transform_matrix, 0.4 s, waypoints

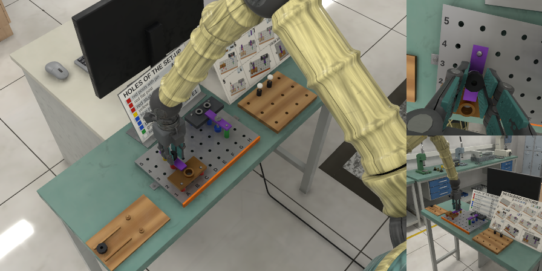R 725 -408 90, 1 0 -100, -42 -91 0, 25. Camera 274 266 1212, 28 -54 -79, -91 -42 -3
matrix: 0.906 -0.424 0.009 0.725 -0.424 -0.906 0.000 -0.408 0.008 -0.004 -1.000 0.090; gripper: 0.025

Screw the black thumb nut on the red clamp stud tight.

matrix: 0.166 -0.986 0.006 0.725 -0.986 -0.166 -0.001 -0.407 0.002 -0.006 -1.000 0.089; gripper: 0.000
